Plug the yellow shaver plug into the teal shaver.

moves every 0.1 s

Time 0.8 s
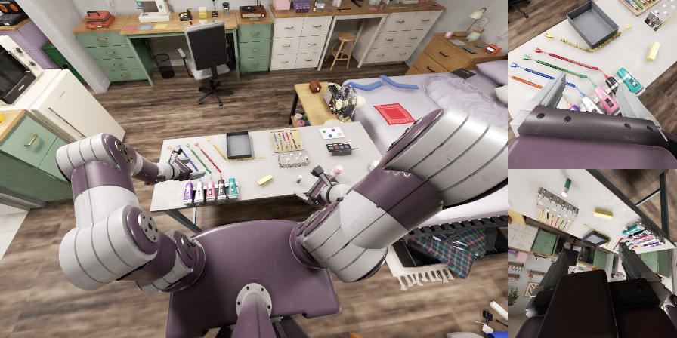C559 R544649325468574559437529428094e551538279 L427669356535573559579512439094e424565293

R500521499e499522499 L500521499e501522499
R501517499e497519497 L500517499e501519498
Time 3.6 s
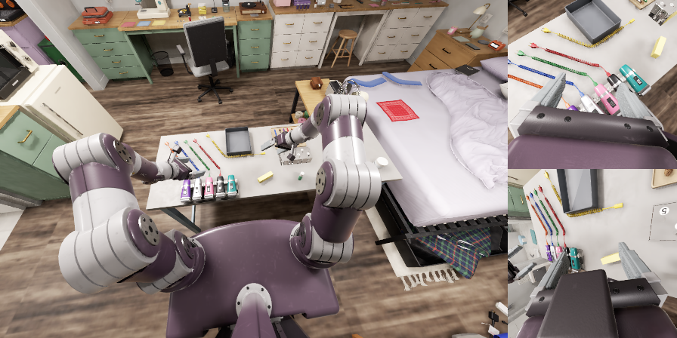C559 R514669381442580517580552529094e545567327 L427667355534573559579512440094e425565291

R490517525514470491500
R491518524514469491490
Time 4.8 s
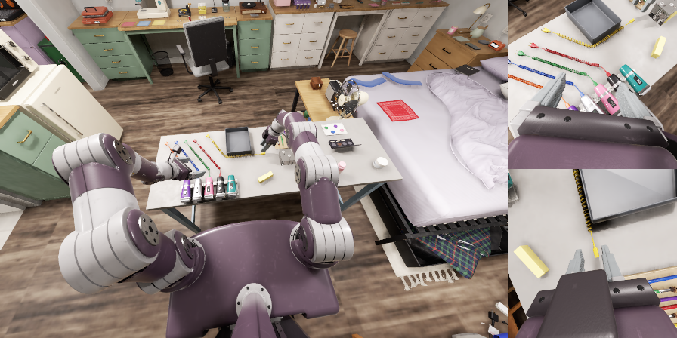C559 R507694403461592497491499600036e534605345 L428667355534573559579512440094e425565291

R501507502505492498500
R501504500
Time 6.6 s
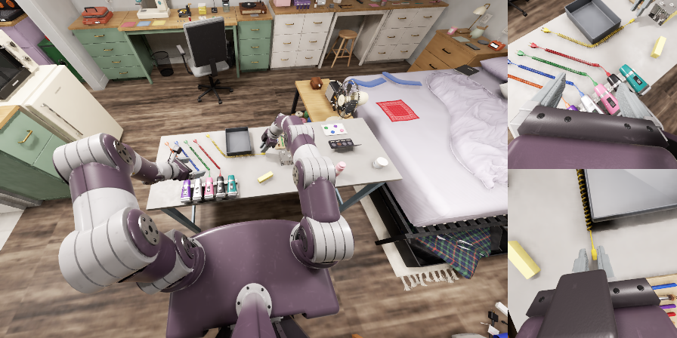C559 R506700403463593498484495599021e533609346 L428667355534573559579512439094e425565291

R496519498501500501500
R498516499
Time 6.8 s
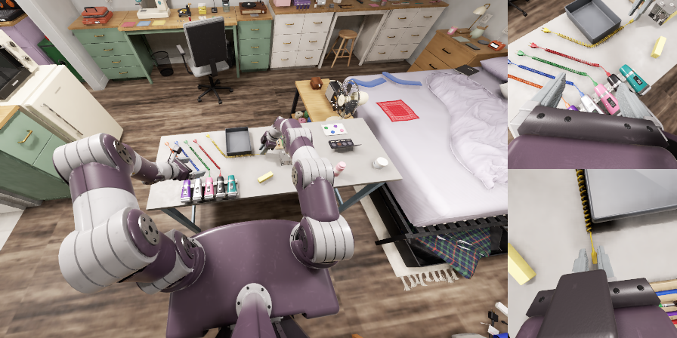C559 R505703403462593498484495599021e533613346 L428667355534573559579512439094e425565291

R500512499501500500500
R501508499
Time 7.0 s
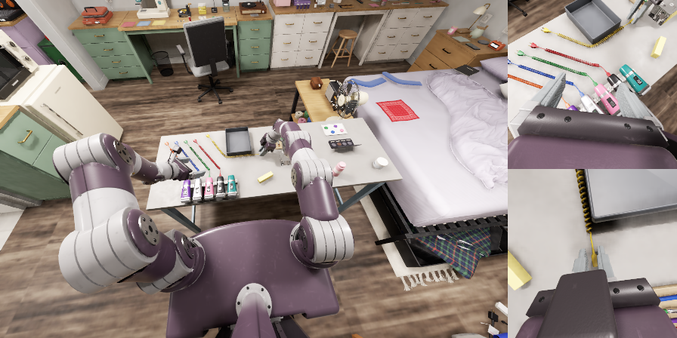C559 R505707403462593499483495598021e533616346 L428667355534573559579512439094e425565291

R500505499
R500502499
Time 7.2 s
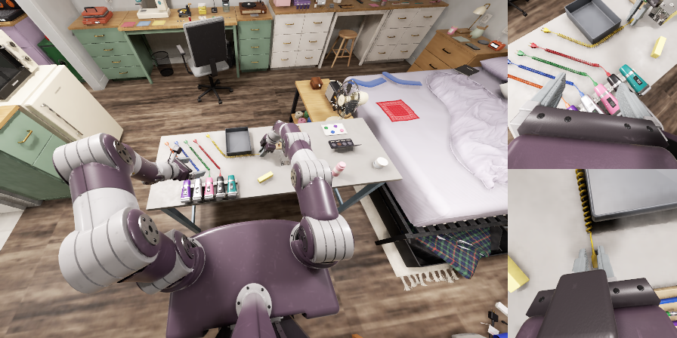C559 R505709403462593499483494598021e533617346 L428667355534573559579512439094e425565291

hold
R500501499500500500479
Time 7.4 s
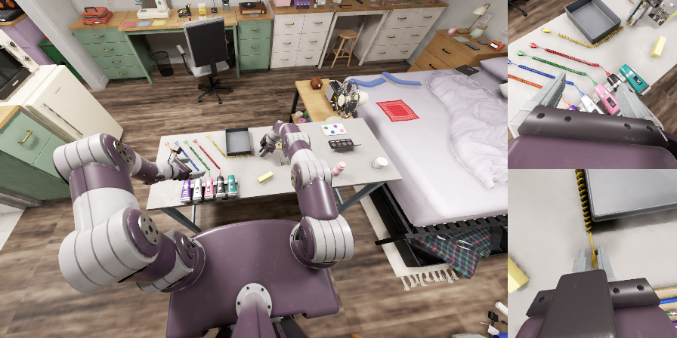C559 R505709403462593499483494598021e533617346 L428667355534573559579512439094e425565291

hold
hold
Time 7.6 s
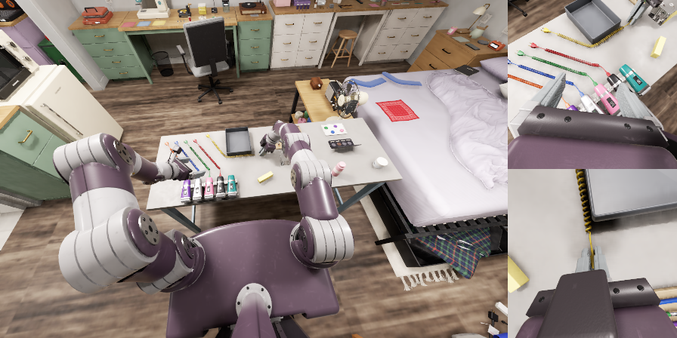C559 R505709403462593499483495598011e533618346 L428667355534573559579512439094e424565292

hold
R500499500
R500495499
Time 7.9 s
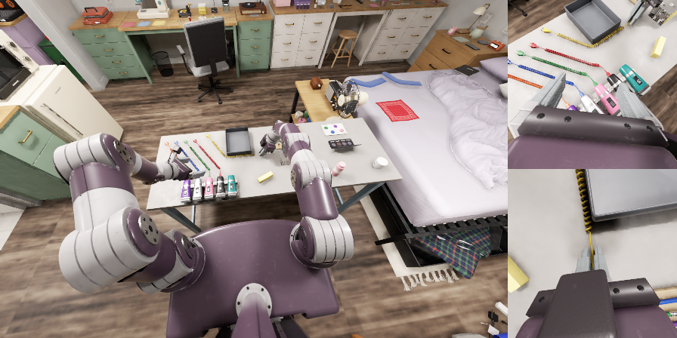C559 R505709403462593499483495598011e533618346 L427667355534573559579512439094e424565291

R500490499
R500483499
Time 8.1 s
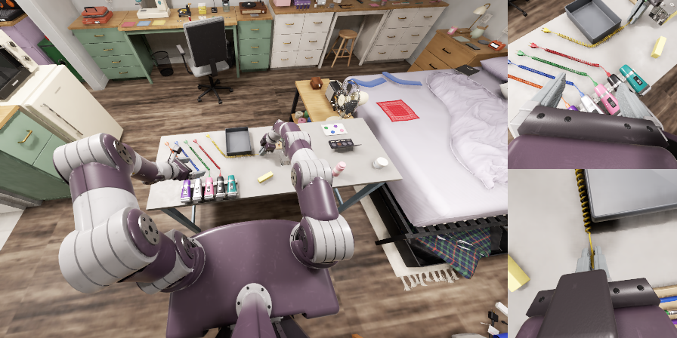C559 R505707403462593499484494598011e533615346 L428667355535573559579512439094e425565291

R501480498
R501486498
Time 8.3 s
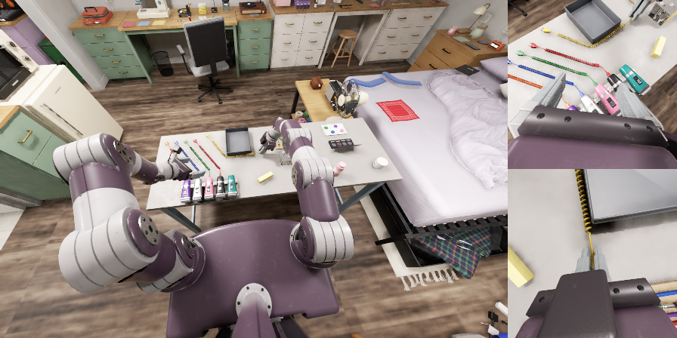C559 R505703403462593499484494598011e533611346 L428667355535573559579512439094e425565291

R500493499
hold
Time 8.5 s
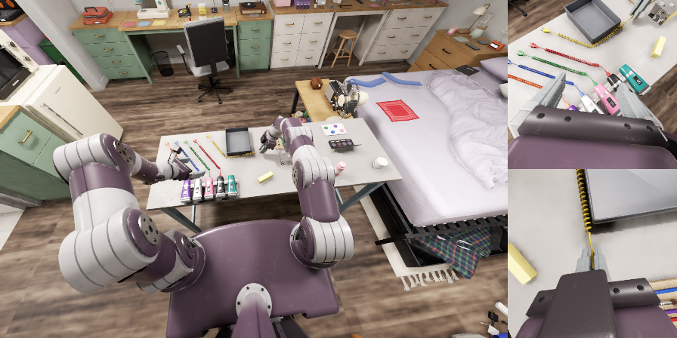C559 R505702403462593499483494598011e533610346 L428667355535573559579512439094e425565291

hold
hold
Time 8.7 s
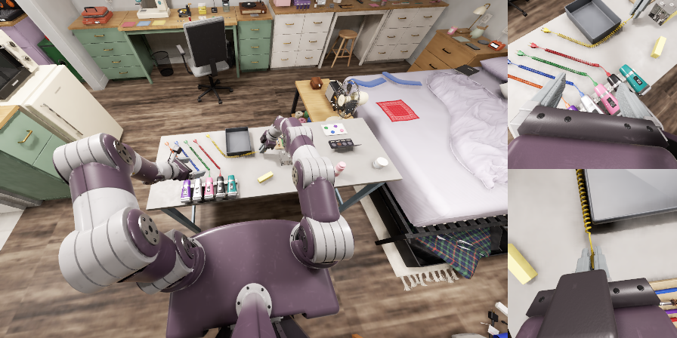C559 R505702403462593499483494598011e533610346 L428667355535573559579512439094e425565291

hold
hold
Re500498503
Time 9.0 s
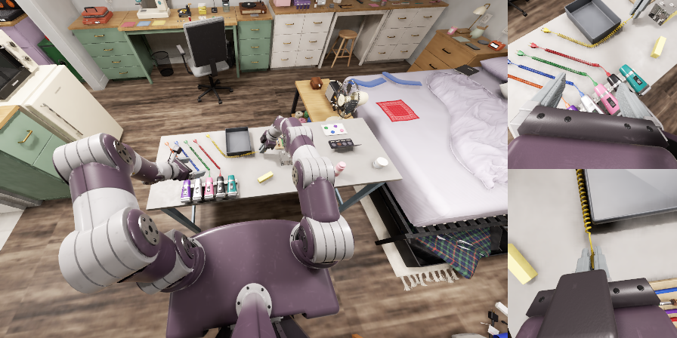C559 R505702403462593499483494598011e533610346 L428667355534573559579512439094e425565291

hold
Re500495504 Le500500500
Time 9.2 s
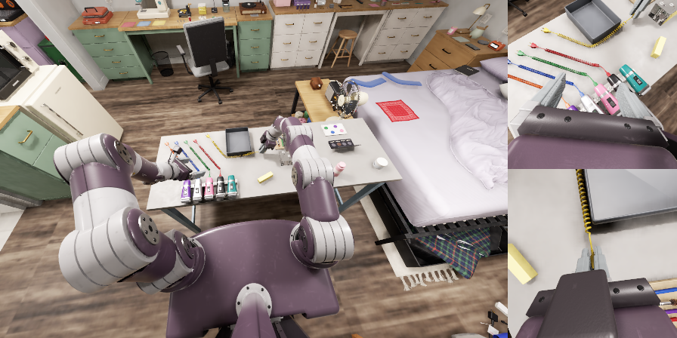C559 R505702403462593499483494598011e533610347 L428668355535573559579512439094e424565291

R500499498501501500500
R497496497500505500500
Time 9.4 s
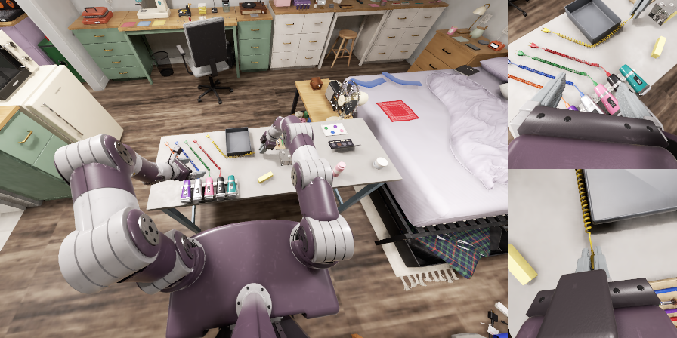C559 R505702403462593500485494599011e533608347 L428668355535573559579512439094e425566291

R493493495500509501500
R488490493499513501500
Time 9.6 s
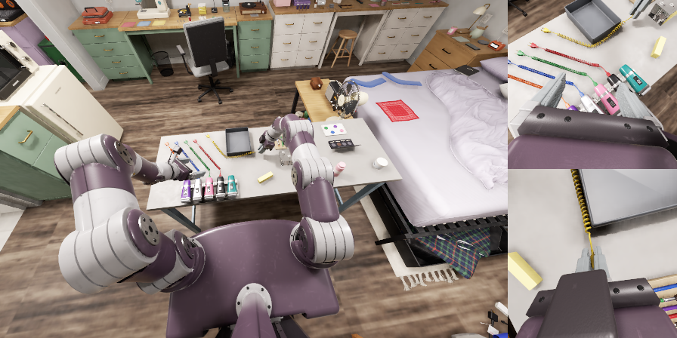C559 R503701402462592503493494600011e532604347 L428668355535573559579512439094e424566291

R485489492499516501500
R483490491499517501500
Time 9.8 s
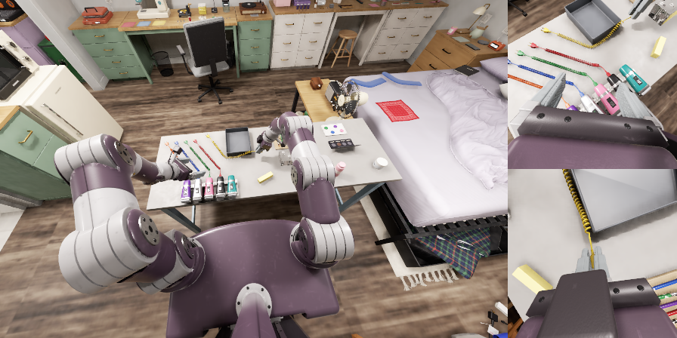C559 R499698400462592507506495600011e530599346 L428668355535573559579512439094e425566291

R482491491499517501500
R481492490499517501500
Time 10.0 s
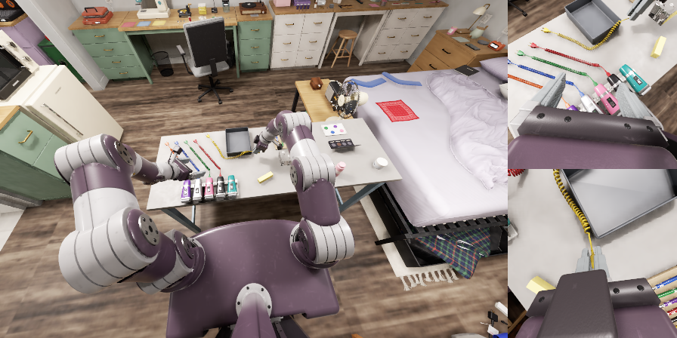C559 R495697399463592512519495598011e527595345 L428668355535573559579512439094e425566291

R480493490499517501500
R480494490499517501500
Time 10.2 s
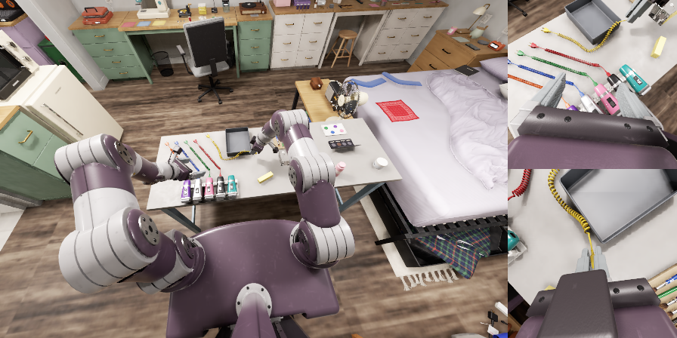C559 R491696396464592516532496595011e524591343 L428668355535573559579512439094e425566291

R480495490499517502500
R479496489499517502500
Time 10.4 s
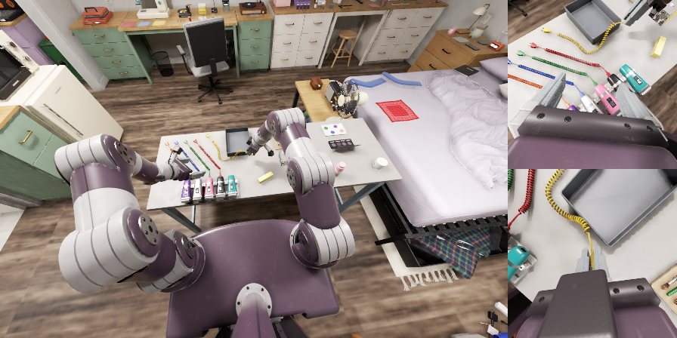C559 R486695394465592520544497590011e520589341 L428668355535573559579512439094e425566291

R479497489499517501500
R480499488499517501500
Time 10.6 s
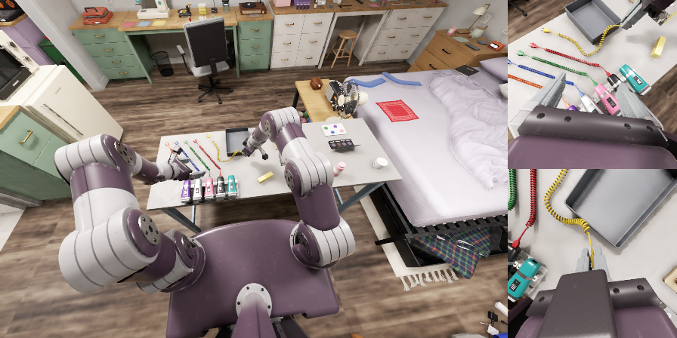C559 R482694392468592524556498583011e516587339 L428668355535573559579512439094e425566291

R481499488499517501500
R482500488499517501500
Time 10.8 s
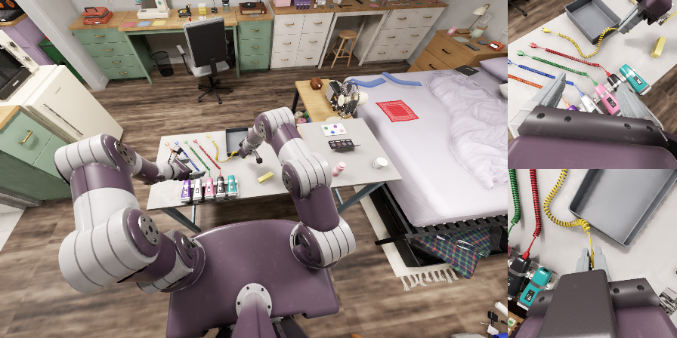C559 R478695389470592527566499575011e512585337 L428668355535573559579512439094e425566291

R482501489499518501500
R483503488499518501500
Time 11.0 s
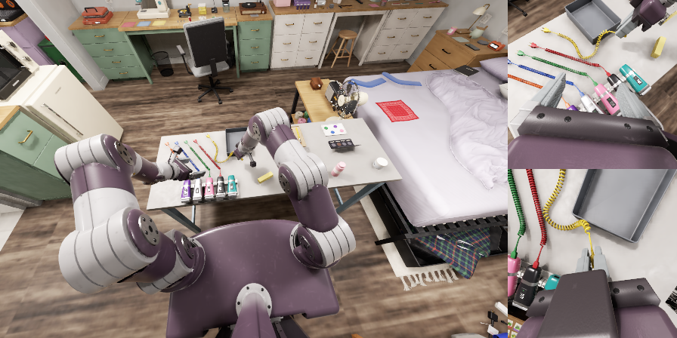C559 R474695387474592530576500565011e508585335 L428668355534573559579512439094e425566291

R483504487500517501500
R484504488500517502500
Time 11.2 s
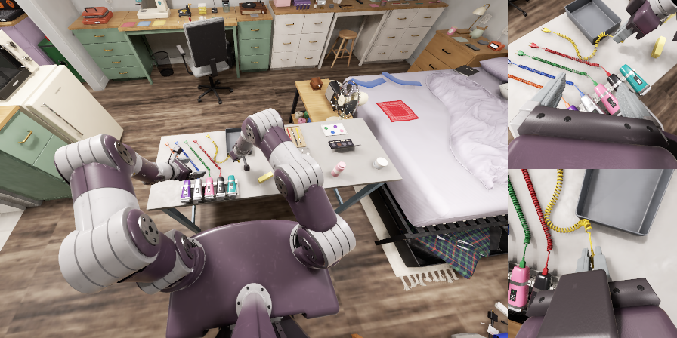C559 R470696384477591534584501555011e503584334 L428668355534573559579512439094e425566291

R486506488499517502500
R488507488499517501500
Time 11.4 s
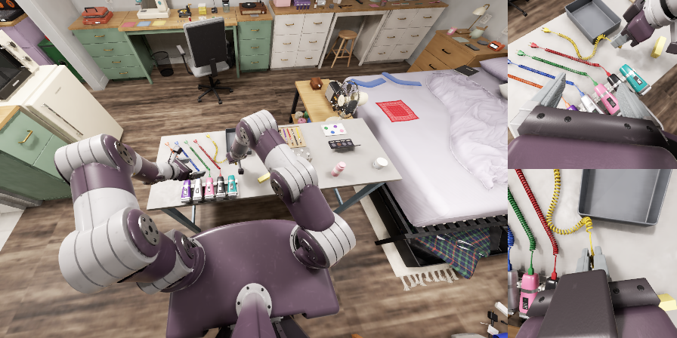C559 R467698382480591536590503543011e499585332 L428668355534573559579512439094e425566291

R490508487499517500500
R492509488499518500500
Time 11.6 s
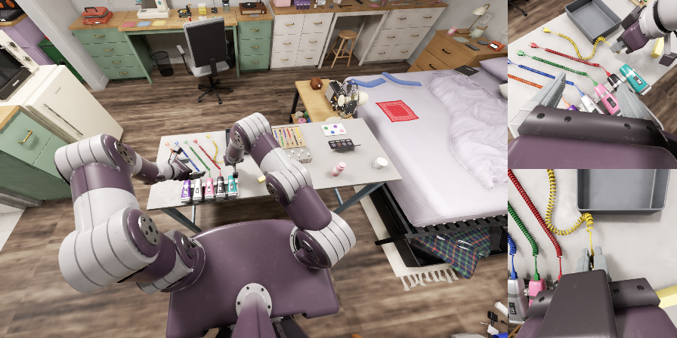C559 R465699380484591537594503534011e495586331 L428668355534573559579512440094e425566291

R494510488499517501500
R496509490499514501500
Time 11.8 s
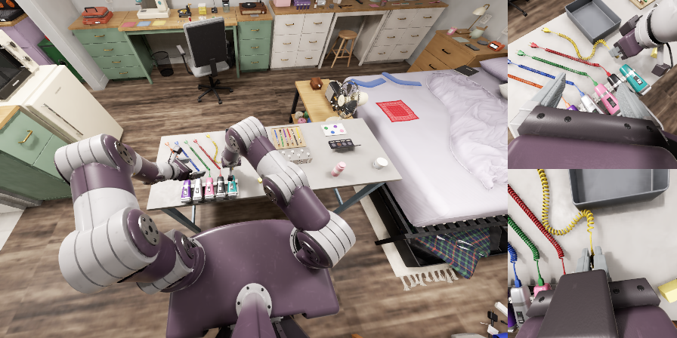C559 R464702378489592538598503521011e492588329 L428668355535573559579512439094e425566291

R498506491499510501500
R500503491
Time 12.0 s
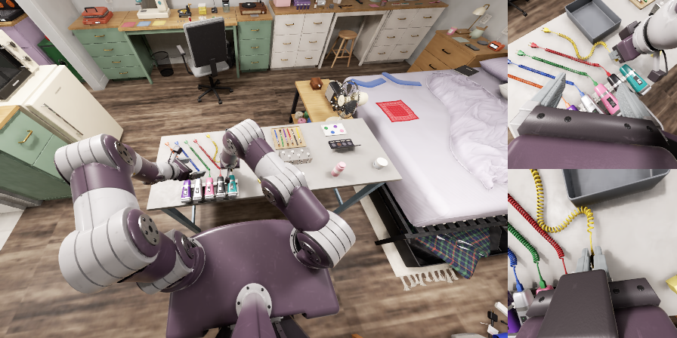C559 R463703376491592538599504513011e490589328 L428668355535573559579512439094e425566291

R501500492
R501499494
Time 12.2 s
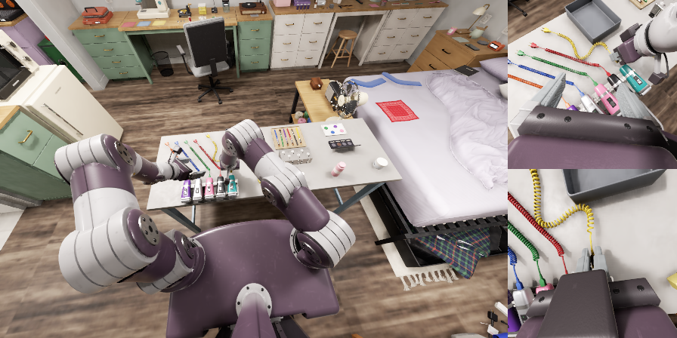C559 R463703374491592538599504513011e490589327 L428668355535573559579512439094e425566291

hold
hold
hold
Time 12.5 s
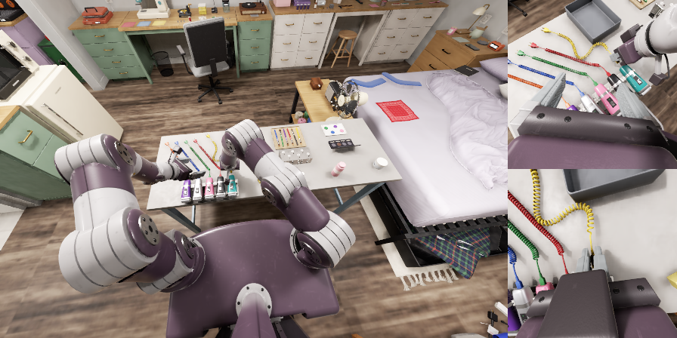C559 R463704374491592538599504513011e490589327 L428668355535573559579512439094e425566291

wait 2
R502500499
R503500499
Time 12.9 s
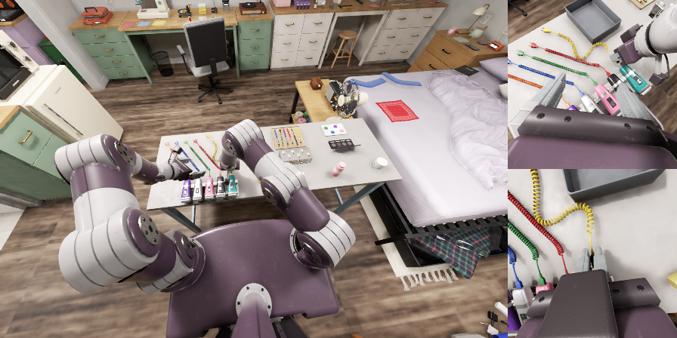C559 R463704374491592538599504513011e490589327 L428668355535573559579512439094e425566291

hold
hold
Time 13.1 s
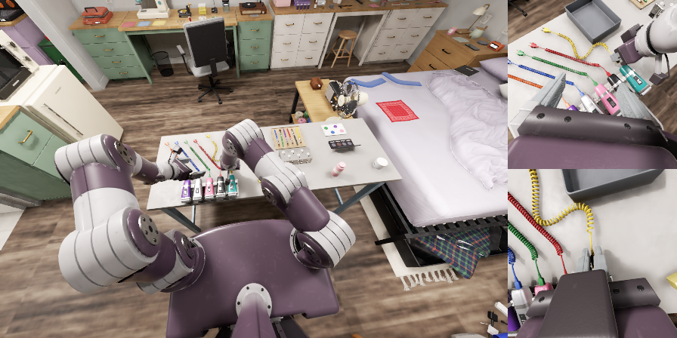C559 R464704374491592538599504513011e490589327 L428668355535573559579512439094e425566291

R501499499
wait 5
R501499498
